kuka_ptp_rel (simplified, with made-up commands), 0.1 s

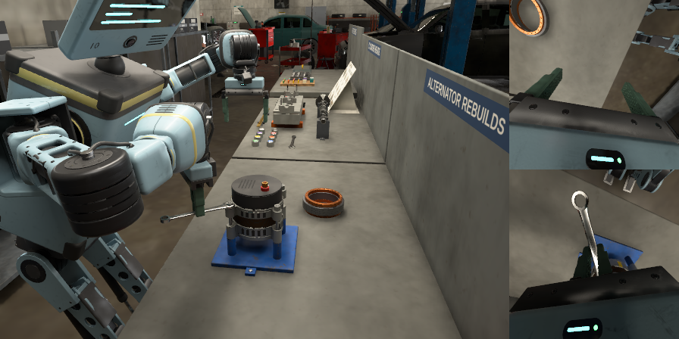R joints 117 46 -86 135 96 -93 -122, 343 -166 998, 1 -1 -100, -52 86 -1, 12. L joints 137 51 -90 119 112 -98 -20, 399 217 1112, 0 0 -100, -100 0 0, 110. Torso joints 435. Base. Camera 568 -885 1397, -12 92 -38, 99 12 -2

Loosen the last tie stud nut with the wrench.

R: PTP_REL {A1 0.00, A2 -0.07, A3 0.00, A4 0.09, A5 0.04, A6 0.01, A7 0.51}
R: GRIP(0.3)
